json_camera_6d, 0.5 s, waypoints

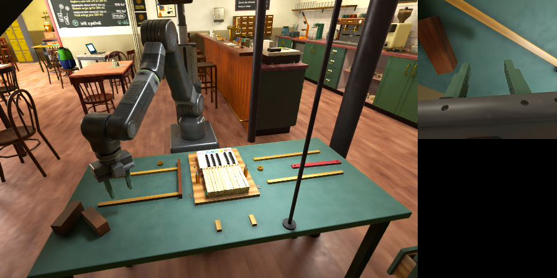R -283 163 694, 5 88 48, 72 -36 59, 48. Base. Camera 1323, -3 -87 -49
{"arm": {"position": [-0.283, 0.163, 0.694], "rotation": [-0.688, -0.321, 0.651, 0.725, -0.362, 0.587], "gripper": 0.048}, "base": [0.000, 0.000, 0.000]}

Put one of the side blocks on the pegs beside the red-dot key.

{"arm": {"position": [-0.376, 0.198, 0.664], "rotation": [-0.781, -0.282, 0.557, 0.623, -0.400, 0.672], "gripper": 0.048}, "base": [0.000, 0.000, 0.000]}
